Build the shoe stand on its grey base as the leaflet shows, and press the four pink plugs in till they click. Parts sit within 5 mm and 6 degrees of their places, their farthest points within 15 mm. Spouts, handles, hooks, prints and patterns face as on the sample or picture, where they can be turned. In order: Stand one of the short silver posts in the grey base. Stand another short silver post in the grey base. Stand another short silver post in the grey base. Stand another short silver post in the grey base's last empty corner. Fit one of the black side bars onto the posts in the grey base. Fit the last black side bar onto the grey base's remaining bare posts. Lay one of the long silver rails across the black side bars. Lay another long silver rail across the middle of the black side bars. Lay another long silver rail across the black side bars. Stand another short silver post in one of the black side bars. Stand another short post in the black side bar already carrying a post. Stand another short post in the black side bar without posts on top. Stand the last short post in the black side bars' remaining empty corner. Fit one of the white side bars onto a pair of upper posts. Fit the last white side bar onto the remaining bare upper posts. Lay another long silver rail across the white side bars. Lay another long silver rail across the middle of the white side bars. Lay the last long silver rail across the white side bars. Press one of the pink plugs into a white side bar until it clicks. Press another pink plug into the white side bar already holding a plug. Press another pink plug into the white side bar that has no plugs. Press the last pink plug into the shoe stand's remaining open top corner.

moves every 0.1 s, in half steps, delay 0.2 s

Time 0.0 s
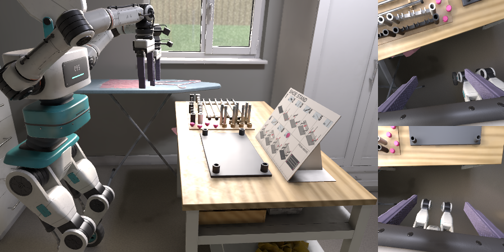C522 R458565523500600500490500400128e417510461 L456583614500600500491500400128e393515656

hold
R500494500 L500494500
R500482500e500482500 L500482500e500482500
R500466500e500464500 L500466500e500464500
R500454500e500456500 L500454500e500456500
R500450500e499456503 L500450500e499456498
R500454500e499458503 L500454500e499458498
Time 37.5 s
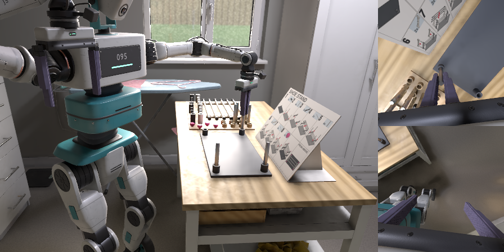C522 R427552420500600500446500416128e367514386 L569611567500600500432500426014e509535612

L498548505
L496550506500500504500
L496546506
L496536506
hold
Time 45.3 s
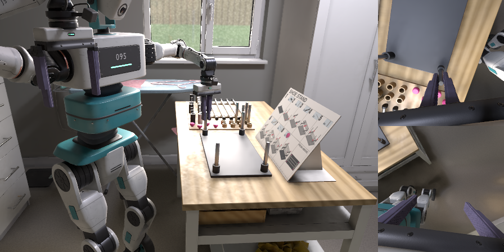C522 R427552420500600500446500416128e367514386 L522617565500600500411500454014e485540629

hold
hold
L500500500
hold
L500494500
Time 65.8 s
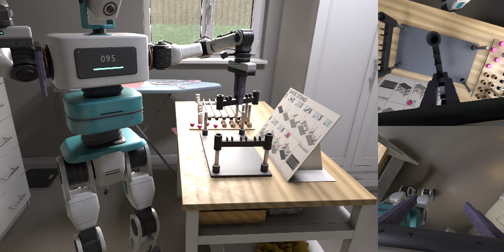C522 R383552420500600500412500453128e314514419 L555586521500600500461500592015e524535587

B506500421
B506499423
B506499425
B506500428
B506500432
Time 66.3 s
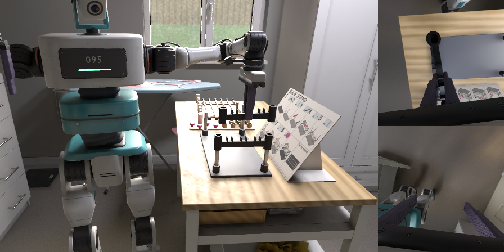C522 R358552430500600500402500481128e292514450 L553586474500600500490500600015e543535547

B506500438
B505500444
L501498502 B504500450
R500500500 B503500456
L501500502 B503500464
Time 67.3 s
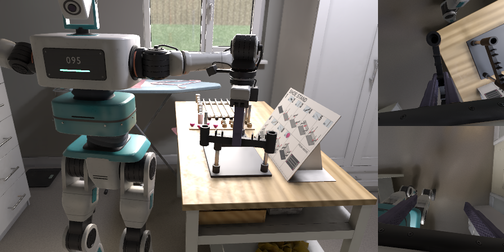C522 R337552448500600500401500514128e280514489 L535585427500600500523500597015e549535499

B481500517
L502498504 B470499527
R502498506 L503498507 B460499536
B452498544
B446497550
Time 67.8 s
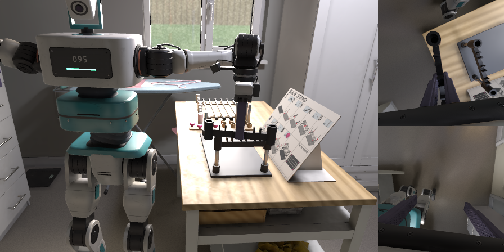C522 R343552454500600500400500507128e283514490 L542586450500600500515500599015e550535523

B441497554
B437497557
L501498502 B436497559
R500500500 B437496558
B439496556
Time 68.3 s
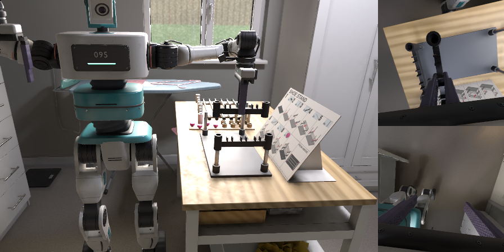C522 R356552474500600500401500485128e290514496 L552586512500600500494500600015e544535585

B443497552
B449498547
B457499540
L498500496 B466499531
B476499522
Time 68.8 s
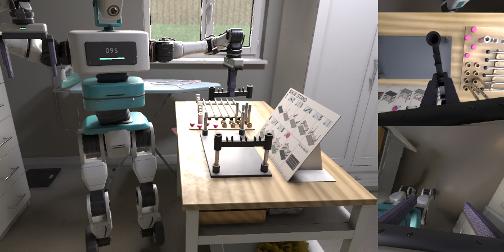C522 R364552493500600500406500466128e296514502 L549585569500600499475501597015e527535638

R499502498 L500500496 B486500513
R499502498 L500500496503500501500
hold
hold
hold
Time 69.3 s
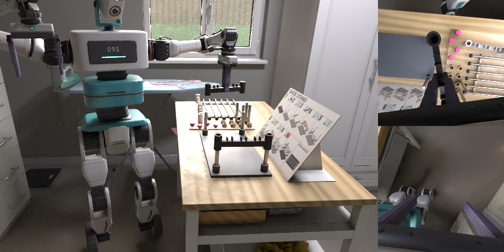C522 R365552498500600500407500462128e296514504 L547586581500600500471500596015e522535649

hold
hold
hold
L499516483500508500500
L498534464500516500500
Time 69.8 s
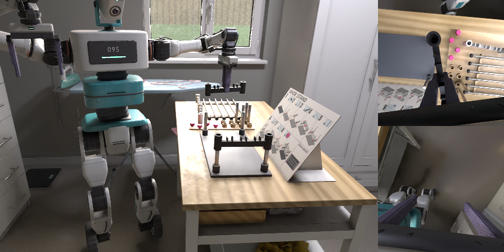C522 R365552498500600500407500462128e296514504 L547585581500600500471500596015e522535649

L497548451500522500500
L495552446498526501500
L496544452497522499500
L498532464499516498500
L499516481
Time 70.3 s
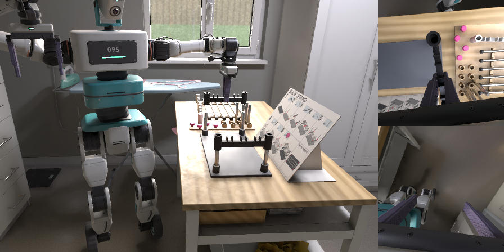C522 R365552498500600500407500462128e296514504 L546598568500600500490500600015e529535641

L500504496
hold
hold
hold
hold
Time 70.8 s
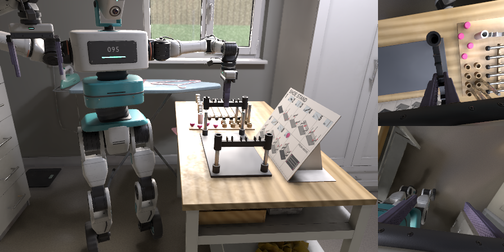C522 R365552498500600500407500462128e296514504 L546600566500600500494500600015e530535639

L499500498
L501500497
hold
L500498500
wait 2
L500512500498502501500
L498526501
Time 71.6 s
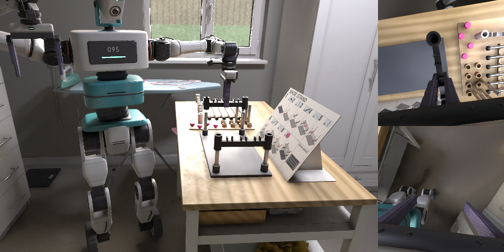C522 R365552498500600500407500462128e296514504 L546600566500600500494500600015e530535639

L499528503
L500524500
L500524500
L498526501498500501500
L496534502496500502500
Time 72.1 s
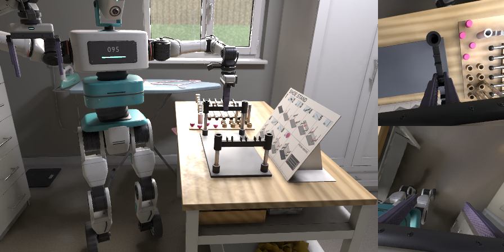C522 R365552498500600500407500462128e296514504 L546606566500600500494500600015e530534640

L497536503
L499526503
hold
hold
L498506501498500501500
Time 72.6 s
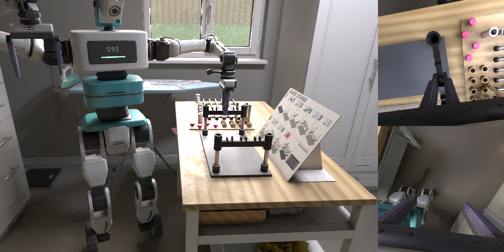C522 R365552498500600500407500462128e296514504 L546611566500600498494502600015e529534640

L499500498498500501525
hold
hold
hold
hold
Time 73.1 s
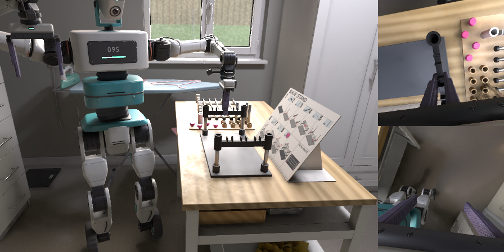C522 R365552498500600500407500462128e296514504 L546611566500600497494503600015e529534641

hold
L501494502
L501472502e497510508
L501448502e495510509
L504432516500494500500
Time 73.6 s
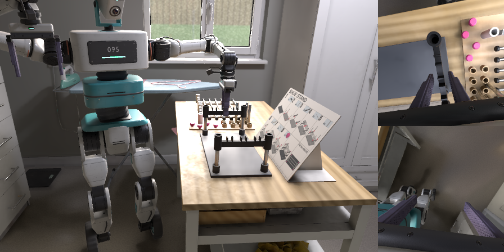C522 R365552498500600500407500462128e296514504 L546609566500600497494503600040e529535641

L512430534500484500496
L522456558500474500500
L527488577503468501494
L530504585503464501500
L530508585502464499497e453498543
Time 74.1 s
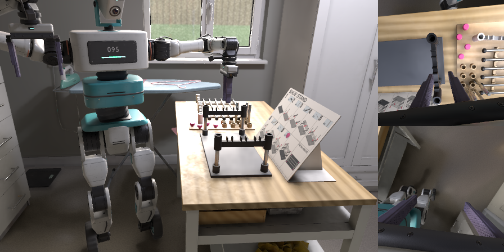C522 R365552498500600500407500462128e296514504 L549594576500600496479504598040e522534650

L530508585502464499500e455502538
L530508585502464499500e457500533
L530508585503464501500e460500529
L530508585501464502500
L532508584500462500500
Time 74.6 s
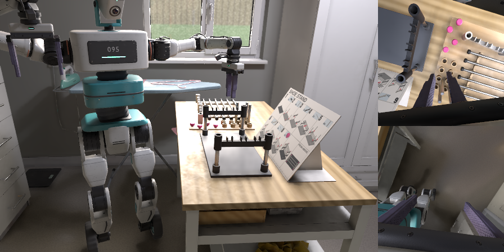C522 R365552498500600500407500462128e296514504 L558597600501600498447502585031e509534660

L530510585502462499500
L530516585502464499500
L530522583503464501500
L530530583503464501500
L530538585502464499500e490516506
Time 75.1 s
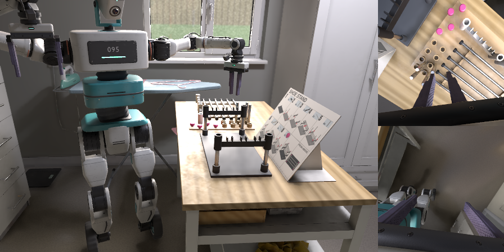C522 R365552498500600500407500462128e296514504 L566600623500600498420501560031e502533664

L530544585502464499500
L530548583502464499500
L531548582502464499500
L530546585502464499500
L530546583502466499500
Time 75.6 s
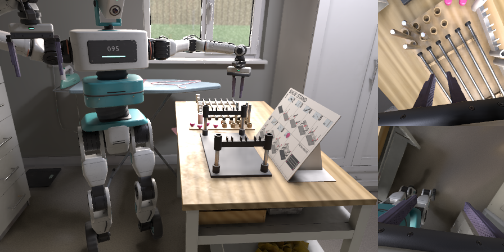C522 R365552498500600500407500462128e296513504 L575612647500600499404500529031e502538664

L529544577500468500500
L522536560500472500500
L517524543502480499500
L509512522
L502504506502498499500
